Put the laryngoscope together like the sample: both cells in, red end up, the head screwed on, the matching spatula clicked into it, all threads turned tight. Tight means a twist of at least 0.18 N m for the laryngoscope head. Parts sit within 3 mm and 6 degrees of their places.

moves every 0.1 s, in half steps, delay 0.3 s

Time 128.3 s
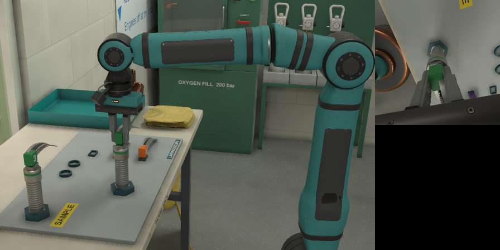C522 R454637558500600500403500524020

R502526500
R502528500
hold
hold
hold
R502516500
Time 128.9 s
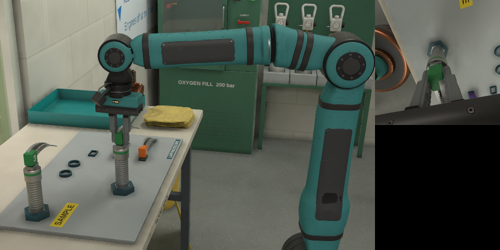C522 R454637558500600500403500524020

R502508500
R502498500
R502490500
R502488500
hold
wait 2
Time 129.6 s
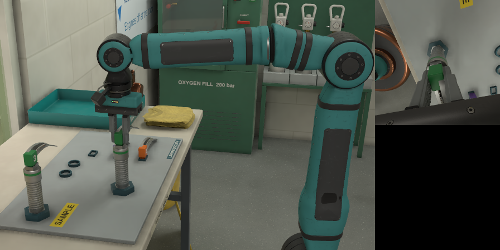C522 R454637558500600500403500524020

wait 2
R502500500
R502504500
hold
R502502500500500500526
hold
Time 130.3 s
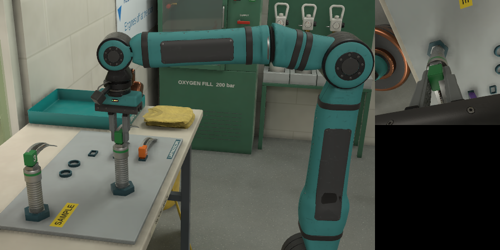C522 R454637558500600500403500524020

hold
hold
R502494501
R502476501
R504452501500500502500
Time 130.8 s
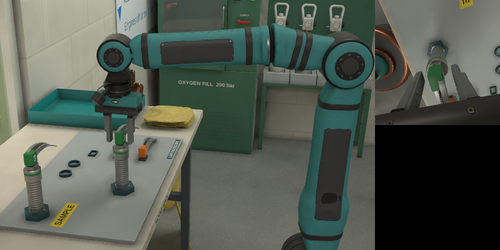C522 R454637558500600500403500523046

R504436499500492508500
R508430498500484518500
R516438498502476526500
R524446499505470534500
R531454501507468537500
